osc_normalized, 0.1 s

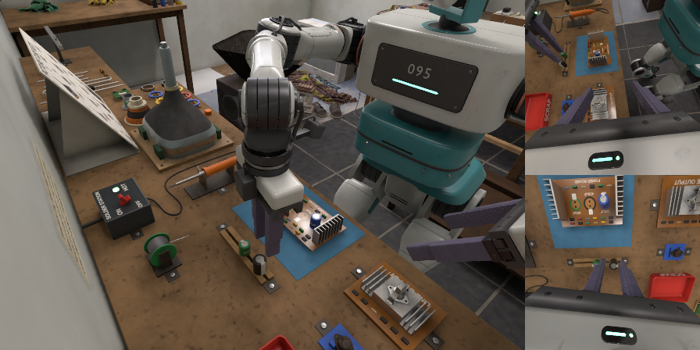R 568 -7 81, -1 0 -100, 29 96 0, 33. L 400 198 135, -7 -64 -77, -99 11 0, 94. Base. Camera 822 253 517, -53 -57 -63, -73 68 0

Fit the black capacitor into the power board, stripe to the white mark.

[0.020, 0.000, -0.033, 0.007, -0.010, 0.044, 0.48, 0.000, 0.000, 0.000, 0.000, 0.000, 0.000, -0.47, 0.000, 0.000, 0.000]
